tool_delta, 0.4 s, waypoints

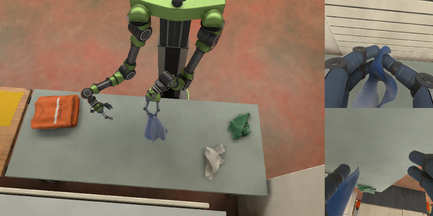R -372 1599 663, 57 82 -4, -20 19 96, 80, tips 0 -49 146, 12 48 147, -12 48 147. L -43 1240 497, -7 48 -88, -100 0 8, 0, tips 0 9 144, 12 -7 147, -12 -7 147. Base. Camera 2599, 1 91 40, 100 -2 0

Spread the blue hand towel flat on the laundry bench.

R499500500500501500501t500500500i500500500m500501500 L500498500500499500500t500475486i500523487m500522488 B500500500
